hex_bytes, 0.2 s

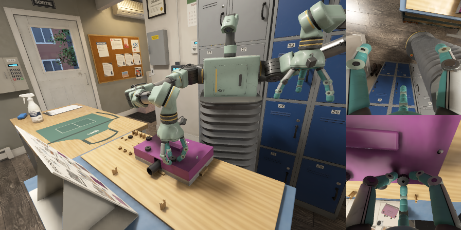R -27 354 510, 0 100 0, 42 0 -91, 30, tips 0 -23 147, 20 11 147, -19 12 146. L 451 158 569, 0 100 0, -100 0 4, 142, tips 0 82 147, 71 -41 147, -71 -41 147. Base. Camera 445, -2 34 94, 100 7 0

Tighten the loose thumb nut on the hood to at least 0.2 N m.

8018037ED80580057BBF58008008007EE809800800800800800800800800800800000800800800800800800800800800800800800
